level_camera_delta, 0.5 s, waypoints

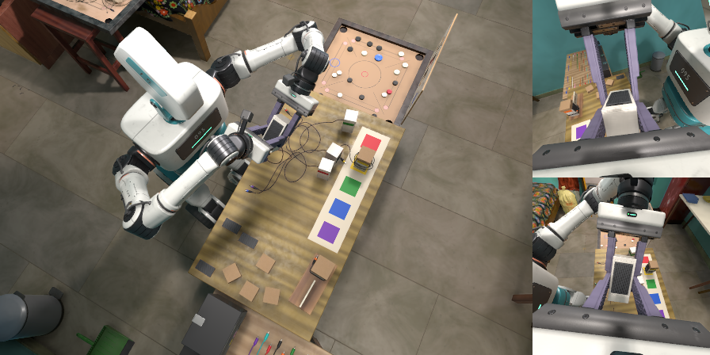R -50 981 468, 42 75 51, 77 0 -64, 49. L -47 1011 472, -48 66 -58, -77 0 64, 49. Base. Camera 1416, -7 95 32, 100 7 0

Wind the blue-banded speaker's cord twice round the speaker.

R500500500500500500490 L506490508500500500524 B500500500
